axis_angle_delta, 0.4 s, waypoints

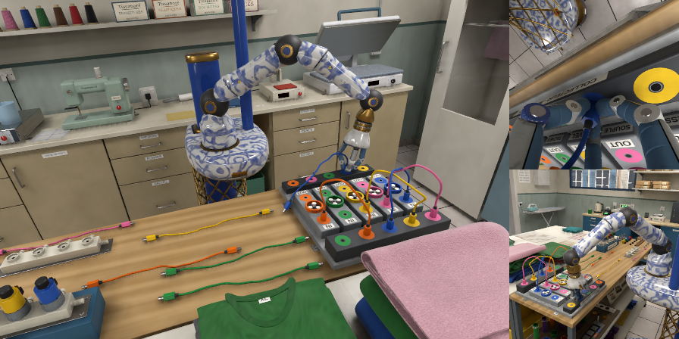R 348 415 59, 4 -29 -96, 87 48 -11, 9, tips 0 -13 144, 10 5 142, -12 5 143. Base. Camera 1199 -140 612, -85 21 -48, 27 96 -7

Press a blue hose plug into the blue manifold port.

position: 0.0 -0.1 -0.7; rotation: -0.90 0.44 -0.08 0.7; gripper: 3.0; thumb: 0.0 3.0 -2.1; index: -3.2 -1.8 -3.1; middle: 3.6 -1.9 -3.4
base: 0.0 -0.1 0.0
